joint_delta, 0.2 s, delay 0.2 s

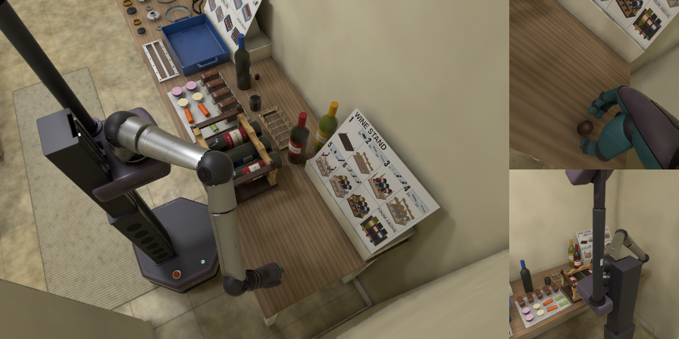R joints 57 81 -36 69 -86 -64 52, 293 -523 34, 0 0 -100, 100 -4 0, 42, tips 15 19 124, 24 75 126, 6 76 126, -10 40 66, -22 39 59. Torso joints 872. Base. Camera 165 -731 1255, 20 44 -87, 89 -45 -2

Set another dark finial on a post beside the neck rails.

R503515506491508508493499t501499500i500500500m500500500r500500500l500500500 B500500500
